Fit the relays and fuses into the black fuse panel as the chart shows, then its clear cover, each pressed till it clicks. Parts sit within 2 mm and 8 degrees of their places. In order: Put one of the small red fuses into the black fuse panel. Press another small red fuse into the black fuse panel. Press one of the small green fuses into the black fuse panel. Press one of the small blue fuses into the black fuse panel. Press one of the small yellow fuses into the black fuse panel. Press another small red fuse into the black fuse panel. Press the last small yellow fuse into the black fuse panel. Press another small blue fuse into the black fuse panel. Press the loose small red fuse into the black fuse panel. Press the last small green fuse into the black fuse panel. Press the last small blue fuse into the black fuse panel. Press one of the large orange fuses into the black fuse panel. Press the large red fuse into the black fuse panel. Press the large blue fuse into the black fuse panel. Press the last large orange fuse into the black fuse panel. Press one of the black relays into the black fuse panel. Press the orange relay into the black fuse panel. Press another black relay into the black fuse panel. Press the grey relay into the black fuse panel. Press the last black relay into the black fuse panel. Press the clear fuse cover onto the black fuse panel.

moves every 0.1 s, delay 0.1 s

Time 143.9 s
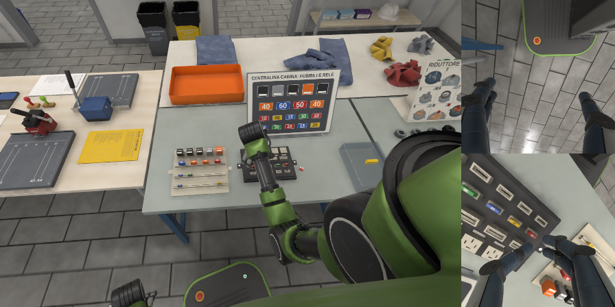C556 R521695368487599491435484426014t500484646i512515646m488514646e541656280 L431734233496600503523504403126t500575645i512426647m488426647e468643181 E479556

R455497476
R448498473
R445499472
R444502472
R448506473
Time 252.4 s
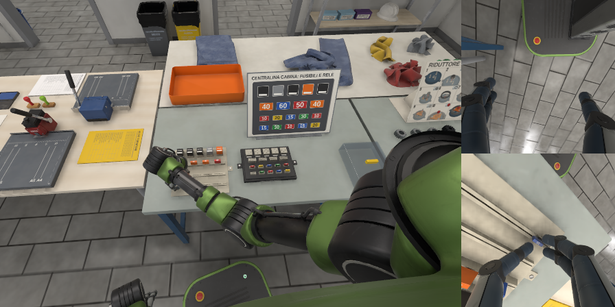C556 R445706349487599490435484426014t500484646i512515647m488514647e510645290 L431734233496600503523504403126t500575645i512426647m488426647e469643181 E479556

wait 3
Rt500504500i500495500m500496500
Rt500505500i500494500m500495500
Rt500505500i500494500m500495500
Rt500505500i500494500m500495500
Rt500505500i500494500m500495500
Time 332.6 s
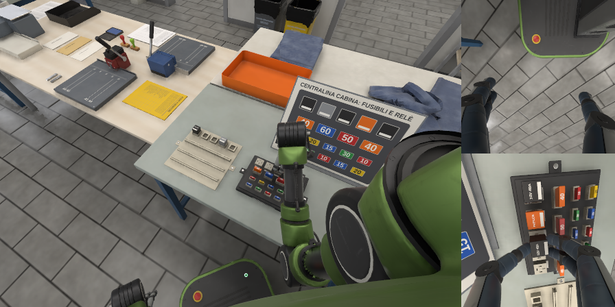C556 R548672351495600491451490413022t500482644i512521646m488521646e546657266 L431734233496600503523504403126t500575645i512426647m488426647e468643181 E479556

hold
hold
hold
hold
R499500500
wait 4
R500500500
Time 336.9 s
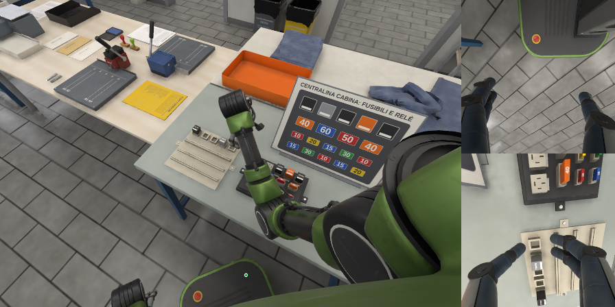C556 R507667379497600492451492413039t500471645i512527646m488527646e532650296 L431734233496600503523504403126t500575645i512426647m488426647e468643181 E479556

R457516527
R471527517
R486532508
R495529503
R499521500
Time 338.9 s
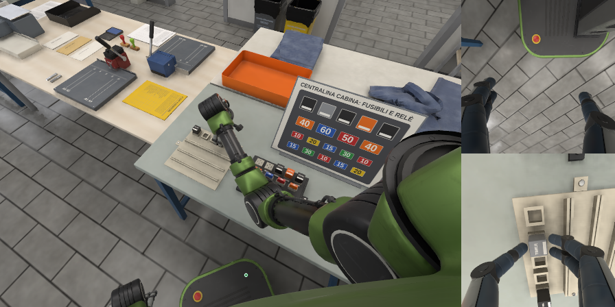C556 R493680388497600494451493413032t500475645i512524646m488524646e525646303 L431734233496600503523504403126t500575645i512426647m488426647e468643181 E479556

Ri500496500m500496500
Rt500504500i500496500
Rt500499500i500501500m500500501
Rt500510496i500493498m500493498
Rt500521491i500484495m500485495
Rt500528486i500477491m500478491
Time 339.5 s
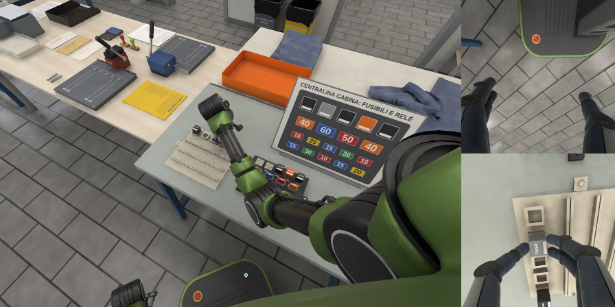C556 R493680388497600494451493413025t500479645i512521646m488521647e525646303 L431734233496600503523504403126t500575645i512426647m488426647e468643181 E479556

R500497499
R501493499i500477491m500478491
R501486499t500525488
R501478499
R506471496
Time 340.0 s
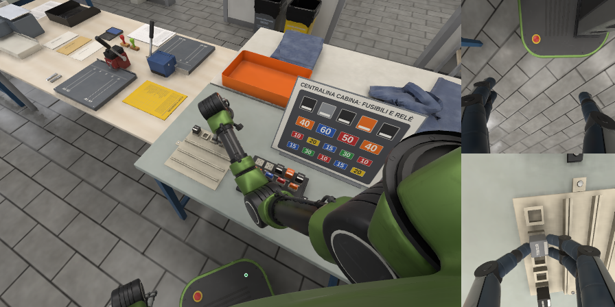C556 R493678388497600494451493413022t500482644i512521646m488521646e525645303 L431734233496600503523504403126t500575645i512426647m488426647e468643181 E479556

R514467491
R526471482
R538481473499500500500
R548491467
R553497464498500501500
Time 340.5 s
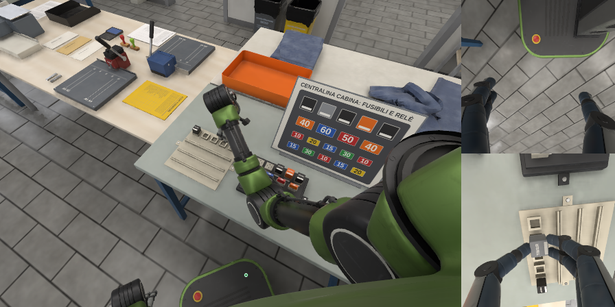C556 R498668385497600494451493413022t500482644i512521646m488521646e528647301 L431734233496600503523504403126t500575645i512426647m488426647e469643180 E479556

R554499463
R554499463
R553499463
R552499463499500500500
R549501465t500524489m500477491
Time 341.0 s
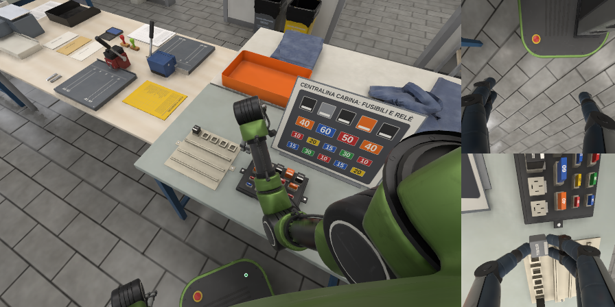C556 R521667369495600493451491413022t500482644i512521646m488521646e538654287 L431734233496600503523504403126t500575645i512426647m488426647e468643181 E479556

R543503469
R533508477499500500500
R522514485
R512516492
R505513496
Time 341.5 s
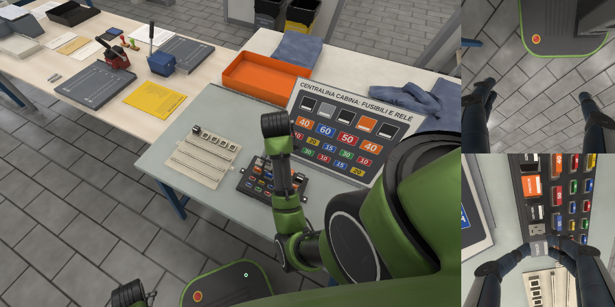C556 R537669357495600492451490413022t500482644i512520646m488521646e544657274 L431734233496600503523504403126t500575645i512426647m488426647e468643181 E479556

R501507498
R500503499
hold
hold
hold
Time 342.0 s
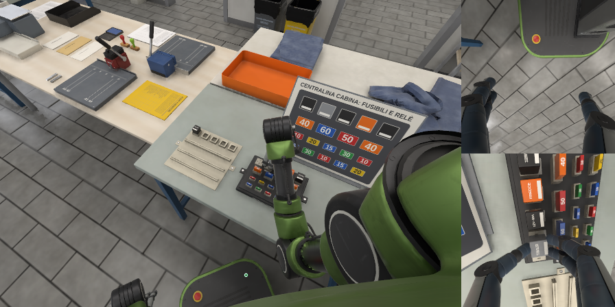C556 R539672356495599491451490413022t500482644i512520646m488521646e545657271 L431734233496600503523504403126t500575645i512426647m488426647e468643181 E479556

hold
R501501500499500500500
R501502500
R501503500
R500504499499500500500
R500505499
R500506499
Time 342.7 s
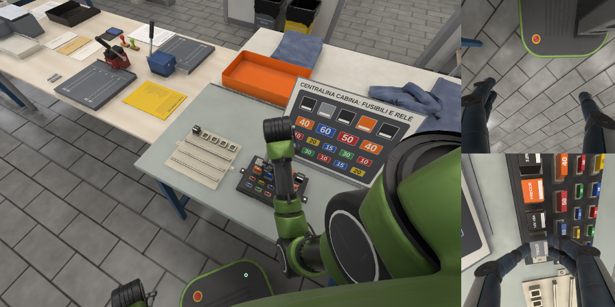C556 R539674357495599490451489413022t500482644i512520646m488521646e545657272 L431734233496600503523504403126t500575645i512426647m488426647e468643181 E479556

R500507499
R500508499t500523490i500476490m500477490
R500509500
R500510500
R500512500
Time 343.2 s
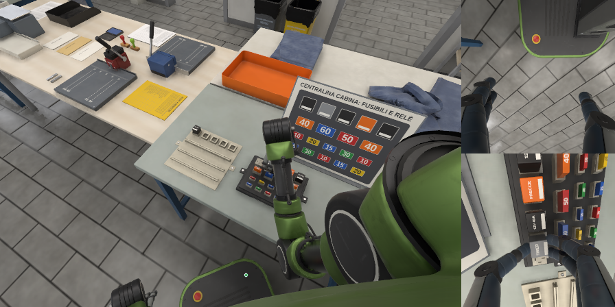C556 R539675357495599490451489413022t500482644i512520646m488520646e545657271 L431734233496600503523504403126t500575645i512426647m488426647e468643181 E479556

hold
hold
Rt500526488i500478492m500479493
hold
hold
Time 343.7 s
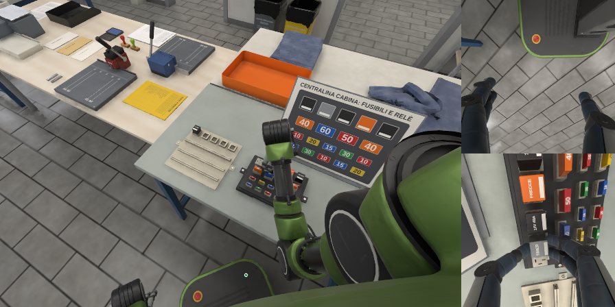C556 R539677357495599490451489413022t500482644i512520646m488521646e545657271 L431734234496600503523504403126t500575645i512426647m488426647e468643182 E479556

R500504499t500513495i500488497m500489497
R500501499t500499500i500499500m500499500
R500500499t500498500i500501500m500501500
R500498499t500498500i500502500m500502500
R500494500t500497500i500503500m500503500
R500488500t500497500i500503500m500503500
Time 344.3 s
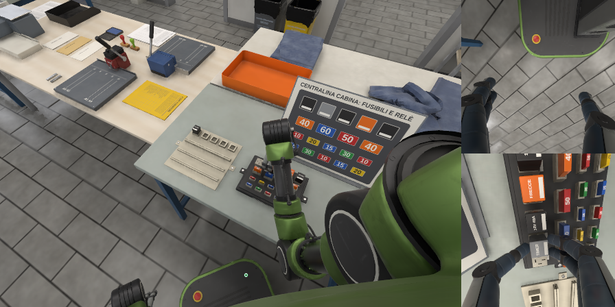C556 R539676356495599490451488413027t500479644i512523646m488523646e545657271 L431734233496600503523504403126t500575645i512426647m488426647e468643181 E479556

R500482500
R498479501t500497501i500502500m500502500
R489479506t500496501i500502500
R477482513t500496501m500502500
R464487522501500500500t500497501
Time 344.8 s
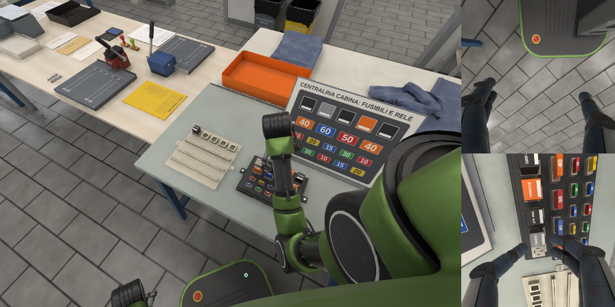C556 R537669358495599490451489413035t500474645i512526646m488526646e544657275 L431734233496600503523504403126t500575645i512426647m488426647e468643181 E479556

R453493529i500501500
R446497534
R441499536501500500500
R440499536
R439499536
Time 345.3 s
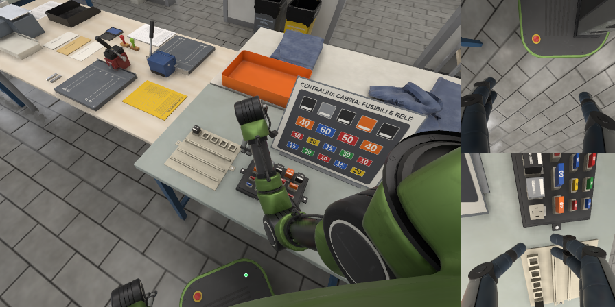C556 R517667370495599491451490413038t500472645i512527646m488527646e538653289 L431734233496600503523504403126t500575645i512426647m488426647e468643181 E479556

R440499536502500500500
R439499537
R440499537
R440499537
R440499536502500500500
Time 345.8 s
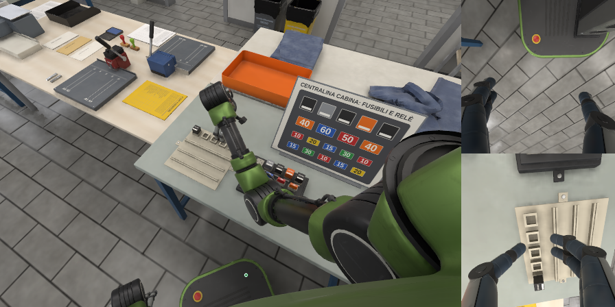C556 R492667386496600492451491413038t500472645i512527646m488527646e525645304 L431734233496600503523504403126t500575645i512426647m488426647e468643181 E479556

R440499536
R441501536
R444504534
R456515527502500500500
R471526518
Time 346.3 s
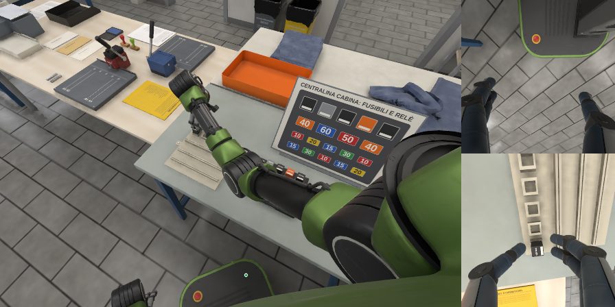C556 R468668401497600492451492413038t500472645i512527646m488527646e510629318 L431734233496600503523504403126t500575645i512426647m488426647e469643180 E479556

R486532509
R495530503
R499522500
R501514499
hold
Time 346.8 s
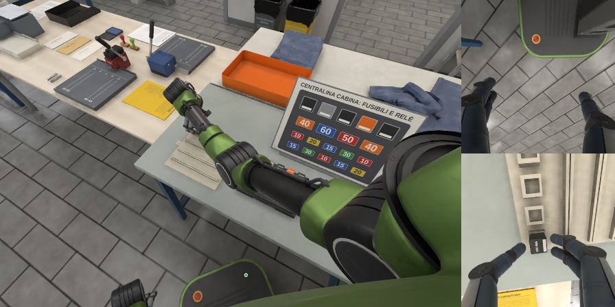C556 R463679405497600494451493413038t500472645i512527646m488527646e505623322 L431734233496600503523504403126t500575645i512426647m488426647e469642180 E479556

hold
hold
hold
Rt500504500i500496500m500497500
Rt500505500i500495500m500496500
Rm500496500
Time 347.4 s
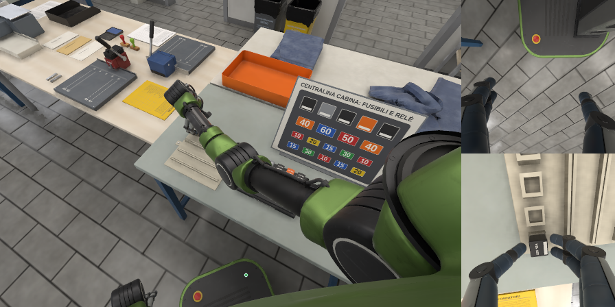C556 R463680405497600494451493413035t500474645i512526646m488526646e505623322 L431734233496600503523504403126t500575645i512426647m488426647e469642180 E479556

Rt500505500i500495500m500496500
Rt500505500i500496500m500496500
Rt500505500i500495500m500496500
Rt500499500i500501500m500496500
Rt500506498i500496499m500496499
